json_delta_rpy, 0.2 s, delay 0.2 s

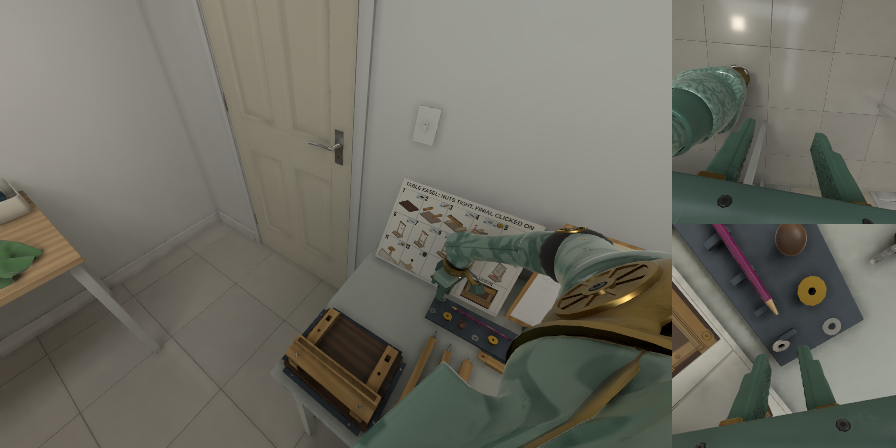R 300 -596 44, -1 0 -100, 1 100 0, 27. L 354 401 368, -1 0 -100, 98 18 -1, 54. Base. Head -35 42. Camera 98 -48 765, 61 -43 -67, -57 -82 0

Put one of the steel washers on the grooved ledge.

{"right": {"position": {"x": 1.3, "y": 1.6, "z": -1.1}, "rotation": {"roll": 0.0, "pitch": 0.0, "yaw": 7.2}}}
